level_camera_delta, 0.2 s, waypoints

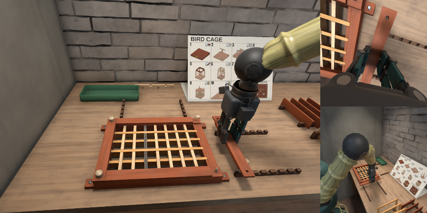R 234 386 418, -1 100 0, 100 1 8, 29. Camera 450, 2 57 82, 100 -4 0

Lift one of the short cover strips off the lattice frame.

R507524500500500499471
